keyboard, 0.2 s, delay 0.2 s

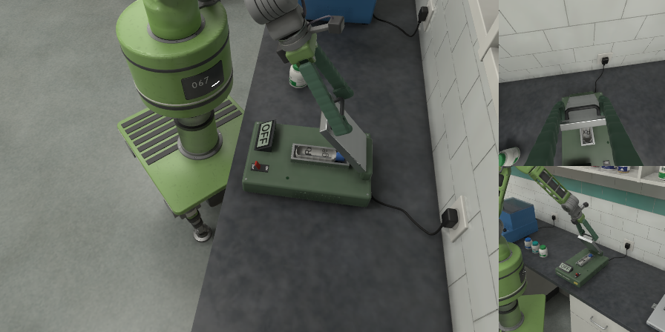R 191 668 607, 53 84 -10, -18 -1 -98, 91. Camera 926, -3 83 56, 100 4 0

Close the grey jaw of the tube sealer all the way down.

> a25 f28 w4 l1 x9
